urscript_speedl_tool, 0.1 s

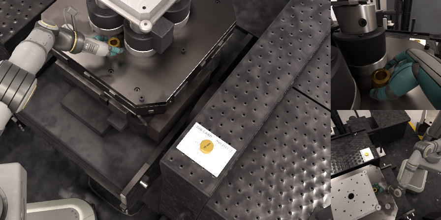R -112 1042 711, 43 69 59, 81 0 -59, 32, tips 13 8 105, 13 70 105, 5 36 62. Camera 1893, 4 90 43, 100 -4 0

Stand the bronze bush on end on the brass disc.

speedl(in_tool([0.000, 0.000, 0.000, 0.00, 0.00, 0.00]), a=5)
rq_move(164)
set_thumb([0.000, 0.020, 0.000])
set_index([0.000, -0.026, 0.000])
set_middle([0.000, 0.000, 0.000])
